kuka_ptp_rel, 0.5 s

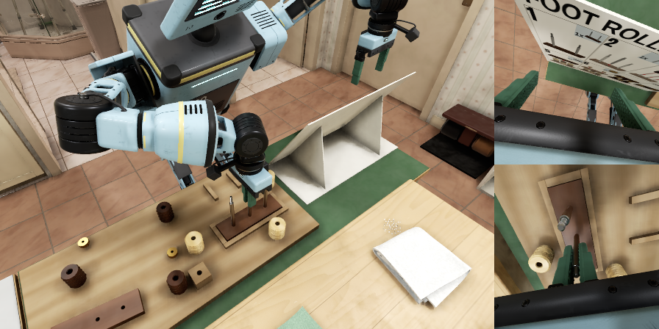R joints 147 32 -113 99 -71 78 -25, 527 -158 102, 0 -1 -100, -100 8 0, 9. L joints 4 131 41 99 125 -89 33, 483 343 252, 0 0 -100, 0 -100 0, 110. Torso joints 323. Base. Camera 900 -457 702, -56 44 -71, 64 77 -2

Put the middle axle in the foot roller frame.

R: PTP_REL {A1 -0.46, A2 0.04, A3 -0.18, A4 0.24, A5 -0.48, A6 -0.47, A7 0.23}
R: GRIP(0.0)
